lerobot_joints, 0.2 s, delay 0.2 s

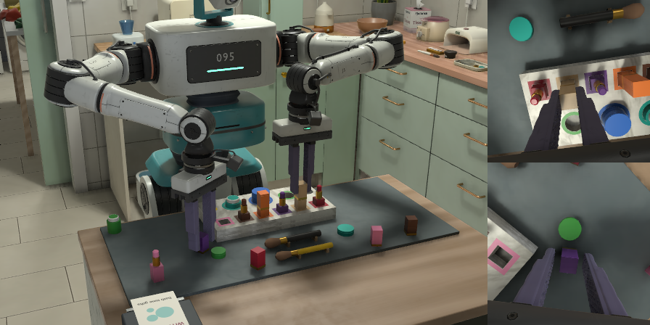R joints 98 37 -107 92 -84 77 -160, 498 -192 36, 0 -1 -100, 54 -84 0, 41. L joints 98 25 -97 99 97 -85 72, 443 72 91, 0 0 -100, -1 -100 0, 21. Torso joints 304. Base. Camera 1631 -548 698, -86 35 -38, 38 93 -1
{"right_j1.pos": 98.0, "right_j2.pos": 37.3, "right_j3.pos": -107.4, "right_j4.pos": 92.2, "right_j5.pos": -84.2, "right_j6.pos": 77.5, "right_j7.pos": -159.6, "right_grip.pos": 32, "left_j1.pos": 98.5, "left_j2.pos": 24.9, "left_j3.pos": -96.8, "left_j4.pos": 98.7, "left_j5.pos": 97.0, "left_j6.pos": -85.5, "left_j7.pos": 72.4, "left_grip.pos": 17, "t1.pos": 304.4, "forward.pos": 0.0, "left.pos": 0.0, "turn_left.pos": 0.0}

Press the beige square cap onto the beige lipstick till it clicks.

{"right_j1.pos": 97.9, "right_j2.pos": 37.3, "right_j3.pos": -107.5, "right_j4.pos": 92.2, "right_j5.pos": -84.3, "right_j6.pos": 77.4, "right_j7.pos": -159.7, "right_grip.pos": 32, "left_j1.pos": 97.9, "left_j2.pos": 24.9, "left_j3.pos": -97.1, "left_j4.pos": 98.7, "left_j5.pos": 96.4, "left_j6.pos": -85.0, "left_j7.pos": 72.5, "left_grip.pos": 7, "t1.pos": 304.9, "forward.pos": -0.2, "left.pos": 0.1, "turn_left.pos": 0.0}
